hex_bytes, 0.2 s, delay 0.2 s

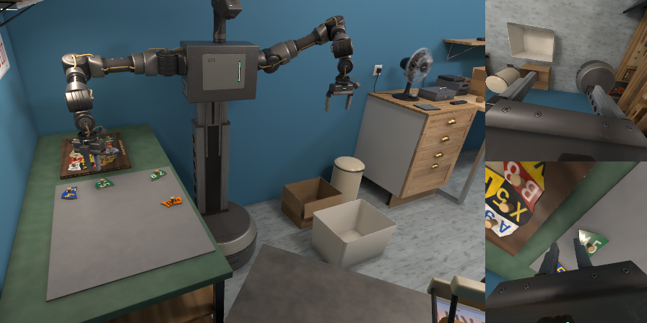R -595 651 1142, 0 100 0, 99 0 -10, 30. L 494 461 1500, 0 100 0, -94 0 -35, 110. Base. Camera 718, 2 46 89, 100 -4 0

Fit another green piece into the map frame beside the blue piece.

7828AB82F800800800BB3800800800800800800000800800800
